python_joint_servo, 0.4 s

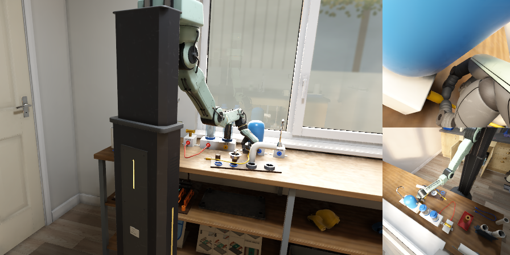R joints 0 40 50 -29 -88 78, 728 -91 20, -11 12 -99, 18 -97 -14, 0, tips 24 48 129, 30 67 131, 8 54 75, -14 52 67. Torso joints 656. Base. Camera -767 -610 542, 82 53 -23, 55 -84 4
arm.servo_j([0.003, 0.699, 0.867, -0.514, -1.542, 1.358])
arm.gripper.move(0.000)
arm.move_thumb(0.024, 0.048, 0.129)
arm.move_index(0.030, 0.067, 0.131)
arm.move_middle(0.008, 0.054, 0.075)
arm.move_ring(-0.014, 0.052, 0.067)
torso.move(0.656)
base.move(0.000, 0.000, 0.000)

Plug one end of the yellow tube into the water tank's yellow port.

arm.servo_j([0.002, 0.704, 0.860, -0.514, -1.538, 1.360])
arm.move_thumb(0.025, 0.064, 0.120)
arm.move_index(0.028, 0.051, 0.122)
arm.move_middle(0.008, 0.054, 0.076)
arm.move_ring(-0.014, 0.051, 0.067)
